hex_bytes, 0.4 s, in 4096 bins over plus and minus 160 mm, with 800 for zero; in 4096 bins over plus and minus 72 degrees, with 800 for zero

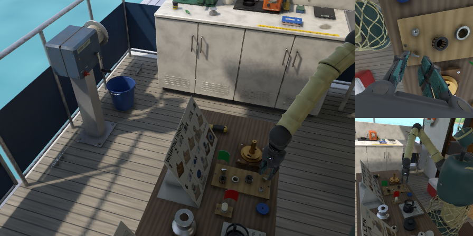R 406 1076 811, -1 100 -1, -74 0 67, 32. Camera 1960, 0 68 74, 100 0 0

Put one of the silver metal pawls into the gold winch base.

7FF8048318008007F8B63
